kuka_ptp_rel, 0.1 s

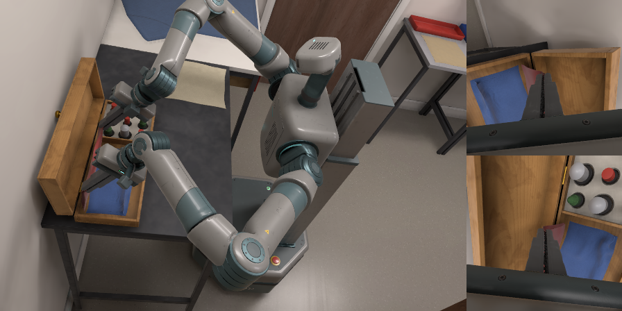R joints 127 0 -113 90 -90 67 0, 683 102 135, 60 0 -80, -80 0 -60, 3. L joints 119 57 -102 111 -102 74 -33, 684 330 134, 60 0 -80, 80 0 60, 3. Torso joints 463. Base. Camera 510 915 1054, -19 -62 -76, -97 2 23

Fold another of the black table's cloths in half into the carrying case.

R: PTP_REL {A1 0.02, A2 0.10, A3 -0.02, A4 0.15, A5 -0.04, A6 -0.02, A7 0.05}
R: GRIP(2.8)
L: PTP_REL {A1 0.02, A2 -0.07, A3 0.03, A4 0.05, A5 0.01, A6 0.06, A7 0.11}
L: GRIP(1.9)
